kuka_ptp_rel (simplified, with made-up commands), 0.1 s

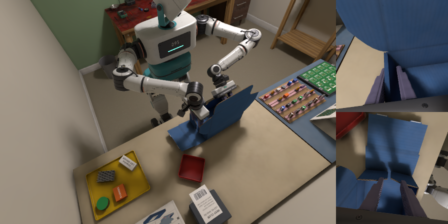R joints 106 24 -105 76 -66 82 -45, 524 -103 80, -5 13 -99, -100 -6 4, 42. L joints 83 36 -101 119 -157 81 -83, 566 122 36, 82 3 -58, 4 -100 1, 24. Torso joints 272. Base. Camera 906 -394 824, -56 21 -80, 47 87 -10

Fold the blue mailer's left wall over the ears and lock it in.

R: GRIP(42.7)
L: PTP_REL {A1 0.07, A2 0.06, A3 0.07, A4 0.05, A5 0.10, A6 0.01, A7 -0.07}
L: GRIP(15.3)
